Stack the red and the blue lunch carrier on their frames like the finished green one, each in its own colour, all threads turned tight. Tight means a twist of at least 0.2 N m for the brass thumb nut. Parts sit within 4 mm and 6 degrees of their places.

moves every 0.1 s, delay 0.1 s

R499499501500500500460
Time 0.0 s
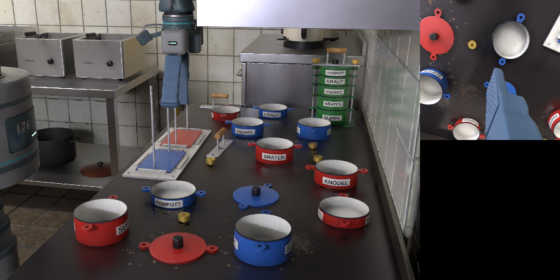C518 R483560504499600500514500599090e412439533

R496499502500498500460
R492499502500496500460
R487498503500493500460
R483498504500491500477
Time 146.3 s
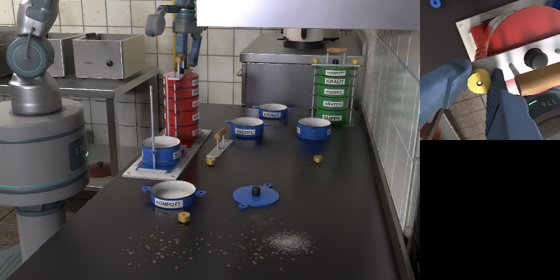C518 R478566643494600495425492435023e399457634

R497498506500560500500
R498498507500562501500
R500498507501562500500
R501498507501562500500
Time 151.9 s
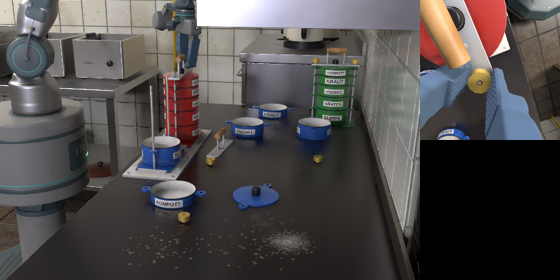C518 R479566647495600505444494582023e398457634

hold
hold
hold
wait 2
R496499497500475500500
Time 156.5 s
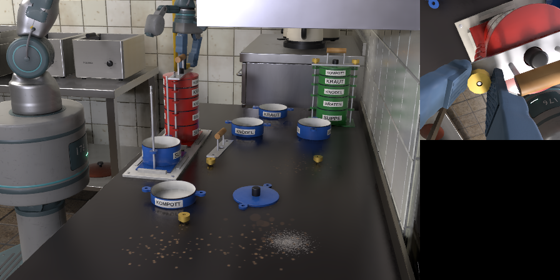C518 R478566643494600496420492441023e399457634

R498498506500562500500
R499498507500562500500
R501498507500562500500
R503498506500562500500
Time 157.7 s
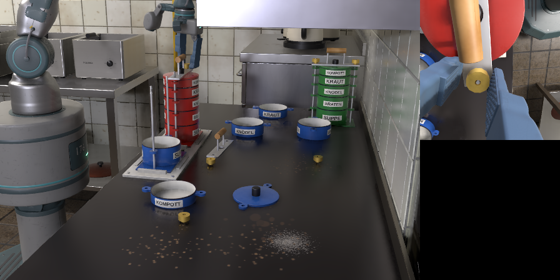C518 R477566646493600503411493545033e398457634

R499499492500437500500
R502499492500438500500
R504499494500442500485
R503499496499462500500
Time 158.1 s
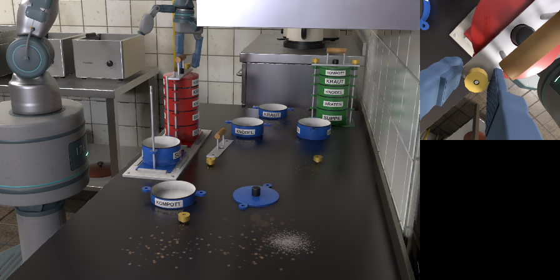C518 R477566643493600497409493459033e398457634

hold
R499498500500498499500
hold
hold
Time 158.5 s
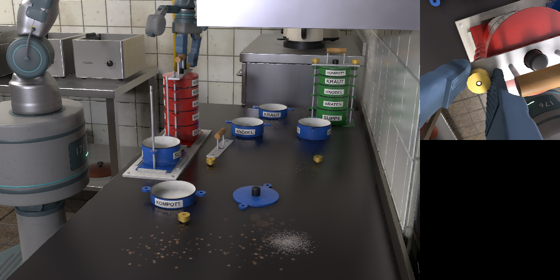C518 R478566642494600495428492431024e398457634

R498498500500504500500
R497498502500525500490
R496498504500548501500
R497498505500560501500
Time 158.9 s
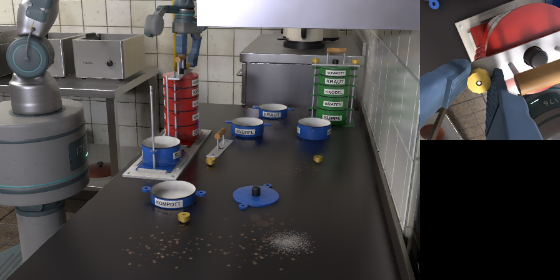C518 R478566643494600496420493441024e398457634

R498498506500562500500
R500498506500562500500
R501498506501562500500
R503498506501562500500
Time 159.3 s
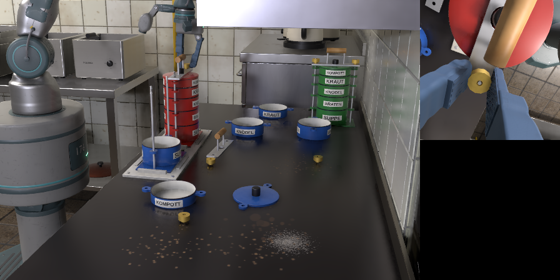C518 R477566645493600500403493523023e399457634

R503498505501559500510
R502498504500538500500
R499498502500511500500
R496499499501477500500
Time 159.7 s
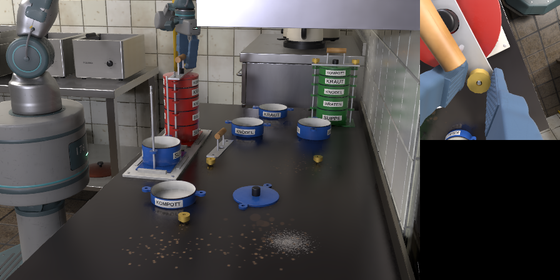C518 R479566647496600505446494584033e398457634

R494499495501452500500
R494499493500440500500
R496499492500438500500
R497499492500437500500
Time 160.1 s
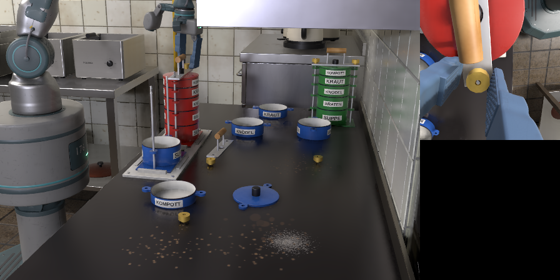C518 R477566646493600503411493545033e398457634

R499499491500437500500
R502498492500437500500
R504499494500442500485
R503499497499463500500
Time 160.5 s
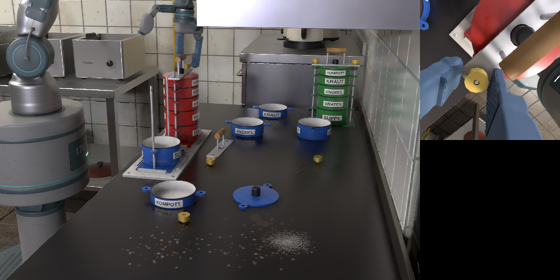C518 R477566643493600497409492459033e398457634

R500499499499485499500
hold
hold
hold
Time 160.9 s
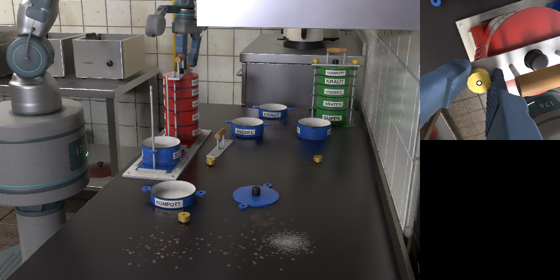C518 R478566642495600495428492431024e398457634

R498498499500505500500
R497498501500525500490
R496498504500548500500
R496498505500561500500
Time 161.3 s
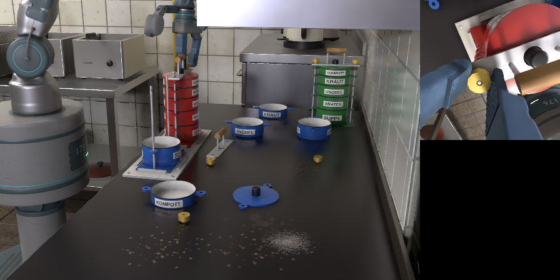C518 R478566643494600495420493441023e398457634

R498498506501562500500
R499498506501562500500
R501498506501563500500
R502498506501563500500
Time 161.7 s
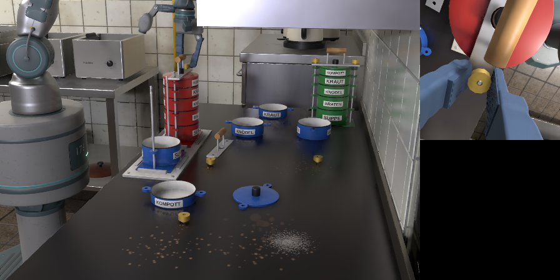C518 R477566645493600501403493523023e398457634

R503498505501558500510
R502498503501537500500
R500498502501515500500
hold
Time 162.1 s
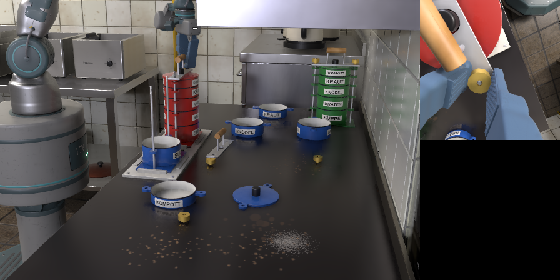C518 R479566647496600505446494584023e398457634

hold
hold
hold
hold
R496499498500475500500
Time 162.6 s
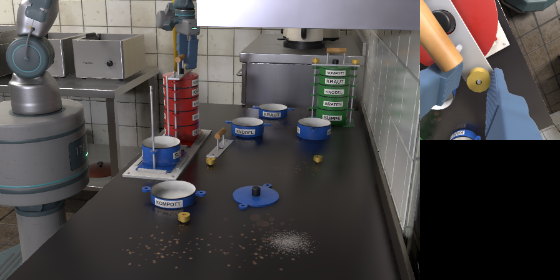C518 R479566648496600506448493585033e398457634

R494499496500450500500
R494499494500438500500
R495499493500438500500
R497498492500438500500
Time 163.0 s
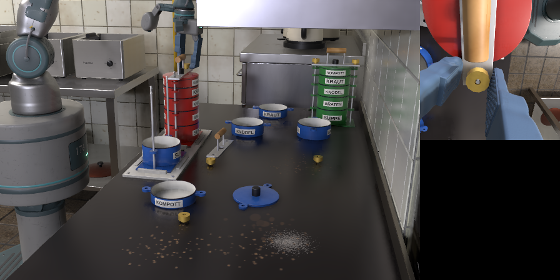C518 R477566646493600502406493535033e398457634

R499498491500438500500
R502499492500437500500
R504499494500441499485
R503499496499462499500
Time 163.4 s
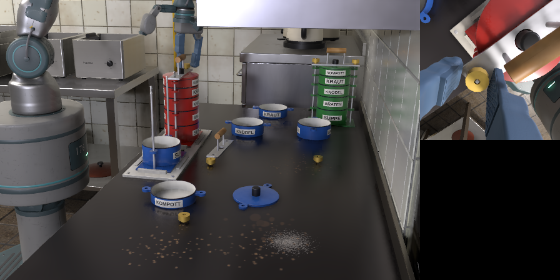C518 R477566643493600497414492449033e398457634

hold
R499499500500498500500
hold
hold
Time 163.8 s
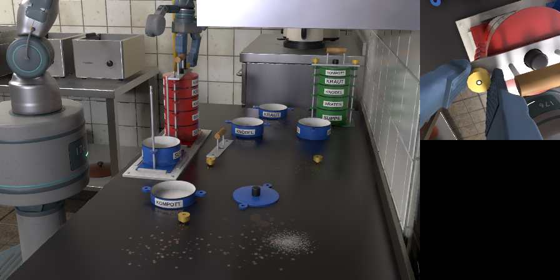C518 R478566642494600495428492431024e398457634

R499499500500505500500
R497499502500525500490
R496499504500547500500
R497499506500560500500
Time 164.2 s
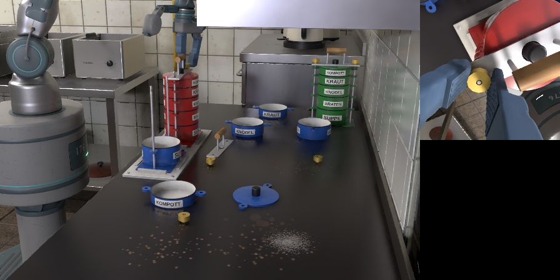C518 R478566643494600496414493449024e398457634

R498499507500562500500
R500499507500562500500
R501499507501562500500
R503498506501563500500
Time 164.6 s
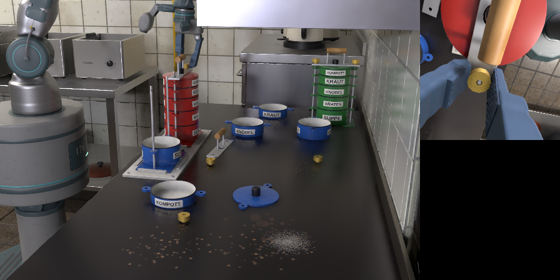C518 R477566646493600501406493534024e399457634

R504498505501559500510
R502498504500538500509
R499498502500511500500
R496499499500477500500
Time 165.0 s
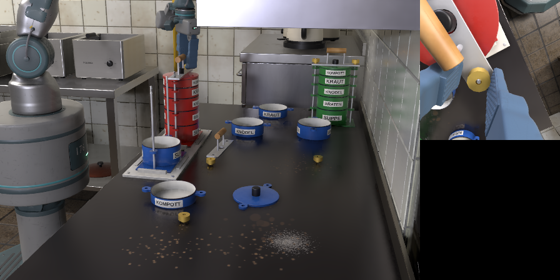C518 R479566648496600505448494585033e398457634

R494499495501452500500
R494499493501439500500
R495499492500437500500
R497499492500437500500
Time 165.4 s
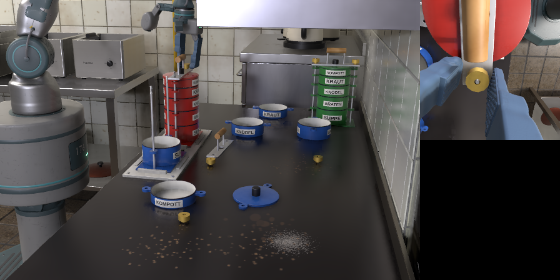C518 R477566646493600502406493535033e398457634

R499499492500438500500
R502499492500438500500
R504499493499442500485
R503499496499462499500
